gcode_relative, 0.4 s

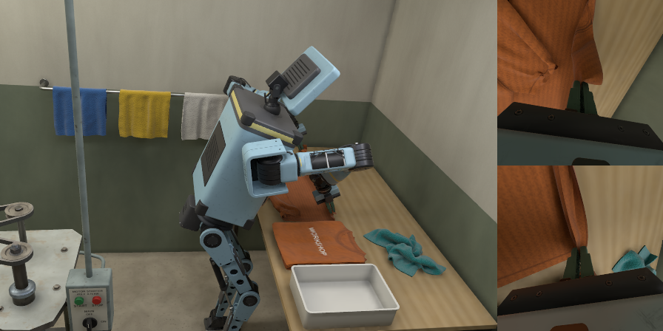R 423 -9 851, 45 1 -89, 89 1 45, 4. L 385 459 930, 46 -3 -89, 89 1 46, 3. Base. Camera -342 -1659 1981, 19 86 -47, 98 -15 11

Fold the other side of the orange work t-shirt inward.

T1 G91 G1 X-9.2 Y-0.1 Z-5.6 A0.1 B-5.2 C0.0 S2.2
T2 G91 G1 X-34.0 Y-1.6 Z-21.7 A0.0 B-5.2 C0.1 S2.5
